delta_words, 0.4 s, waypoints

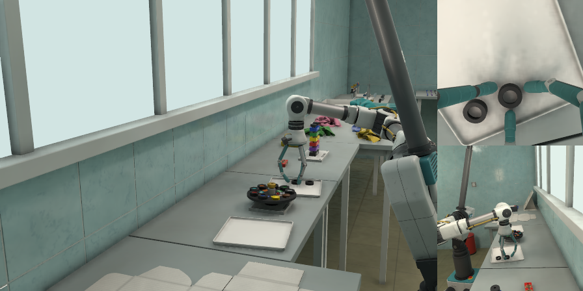R 289 522 1760, 0 100 0, -35 0 94, 40, tips 0 -26 200, 23 14 199, -23 13 200. Base. Camera 1361, 0 21 98, 100 2 0

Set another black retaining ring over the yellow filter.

R down 5 near 1 tipaway 0 close 25t500509500i493496500m508495500 B500500500
